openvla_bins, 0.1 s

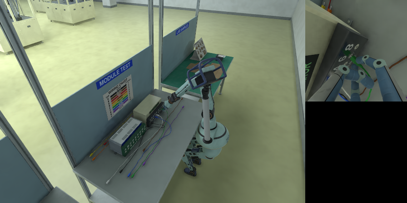R 120 84 1997, -45 53 72, 76 65 -1, 18, tips 0 28 101, 10 3 143, -12 3 144. Base. Camera 1350, -1 -79 -61

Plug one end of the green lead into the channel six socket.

126 127 129 128 128 128 6 128 128 128 128 128 128 128 128 128 128 128 128
